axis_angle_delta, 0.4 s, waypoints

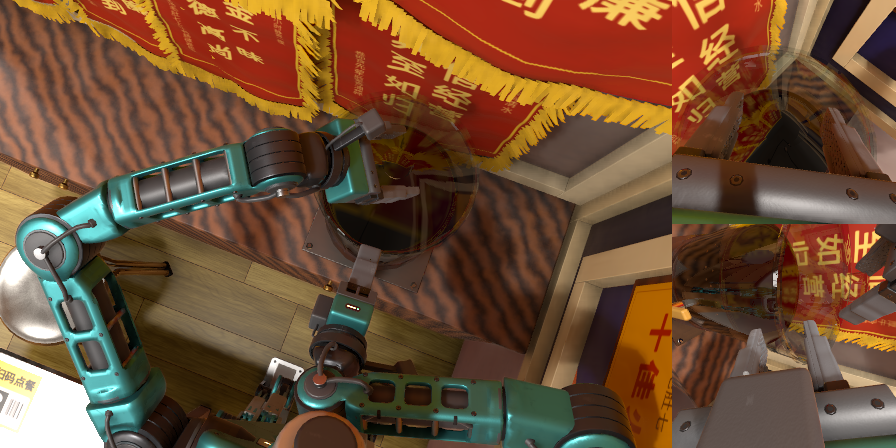R 375 24 382, 82 4 -57, 56 3 82, 38. L 519 31 414, 40 -63 -66, -84 -54 0, 75. Camera 293 28 1267, 14 6 -99, 36 -93 -1

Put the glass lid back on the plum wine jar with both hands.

right position: -0.7 2.4 0.8; rotation: 0.19 -0.68 -0.71 0.9
left position: -2.0 3.1 3.5; rotation: -0.56 -0.65 -0.51 0.1
